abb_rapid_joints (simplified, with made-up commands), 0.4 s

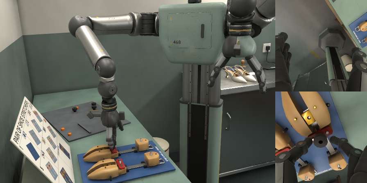R joints 95 35 -123 101 -61 1 -46, 490 -210 921, -5 -1 -100, -93 -36 5, 36, tips 0 -28 144, 23 102 130, 0 26 147, -23 98 133. L joints 138 40 -130 110 -73 31 -118, 498 256 1207, 0 0 -100, 0 -100 0, 126, tips 0 76 145, 23 -74 147, 0 -74 147, -23 -74 147. Torso joints 850. Base. Camera 1325 354 1429, -85 -45 -29, -45 89 -4
T_ROB_R: MoveAbsJ [95.5,34.6,-123.5,100.8,-61.3,1.2,-46.2], v10, fine, tool0;
T_ROB_R: g_MoveTo 36.3;
T_ROB_R: Set_thumb [0.0,-27.7,144.4];
T_ROB_R: Set_index [23.0,101.6,130.1];
T_ROB_R: Set_middle [0.0,26.4,146.6];
T_ROB_R: Set_ring [-23.0,97.9,133.4];
T_ROB_L: MoveAbsJ [138.4,40.3,-129.6,110.4,-73.2,31.0,-117.9], v10, fine, tool0;
T_ROB_L: g_MoveTo 126.1;
T_ROB_L: Set_thumb [0.0,75.7,144.9];
T_ROB_L: Set_index [23.0,-74.0,146.6];
T_ROB_L: Set_middle [0.0,-74.0,146.6];
T_ROB_L: Set_ring [-23.0,-74.0,146.6];
Set_torso [850.2];
Set_base [0.0,0.0,0.0];

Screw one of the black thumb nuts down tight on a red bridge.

T_ROB_R: MoveAbsJ [95.7,33.4,-124.9,102.3,-60.8,-2.5,-98.0], v20, fine, tool0;
T_ROB_R: Set_thumb [0.0,-27.9,144.4];
T_ROB_R: Set_index [23.0,101.7,130.0];
T_ROB_R: Set_middle [0.0,26.3,146.8];
T_ROB_R: Set_ring [-23.0,101.9,129.4];
T_ROB_L: MoveAbsJ [137.9,40.4,-129.7,110.7,-72.8,30.5,-117.6], v10, fine, tool0;
Set_torso [855.0];
Set_base [0.1,0.1,0.0];
